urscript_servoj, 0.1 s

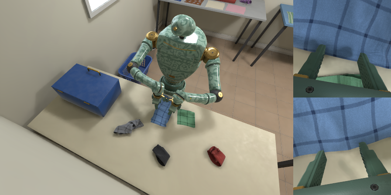R joints 88 11 -77 85 -143 114 124, 533 8 43, 0 10 -100, 100 -1 0, 56. L joints 78 29 -62 97 115 -124 13, 538 116 43, -1 -13 -99, -100 1 0, 56. Torso joints 201. Base. Camera 1077 148 960, -51 -23 -83, -42 91 1
servoj([1.5443, 0.1962, -1.3355, 1.4920, -2.4941, 1.9860, 2.1696]) # right
rq_move(125) # right
servoj([1.3681, 0.5047, -1.0898, 1.6951, 2.0093, -2.1561, 0.2223]) # left
rq_move(126) # left
set_torso([0.201])
set_base([0.000, 0.000, 0.0000])

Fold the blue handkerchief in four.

servoj([1.5399, 0.1867, -1.3426, 1.4801, -2.5007, 1.9855, 2.1775]) # right
servoj([1.3521, 0.5071, -1.0818, 1.6938, 1.9963, -2.1444, 0.2068]) # left
set_base([0.000, 0.000, 0.0003])
